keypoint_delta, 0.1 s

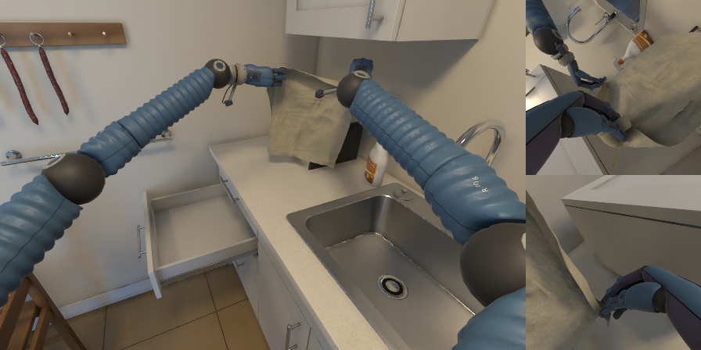R 310 179 879, 34 55 77, 22 -84 50, 0, tips 15 35 144, 23 50 142, 6 50 143, -11 44 137. L 45 173 977, 48 9 87, -88 -1 48, 0, tips 14 -37 144, 23 -50 142, 6 -52 142, -11 -48 138. Camera 1457, 0 51 86, 100 0 0

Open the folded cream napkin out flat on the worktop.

R501499500500504497502496501t501512499i498493497m500496498r500501500 L498498500496501503504500498t502486498i498508496m500505498r500504498
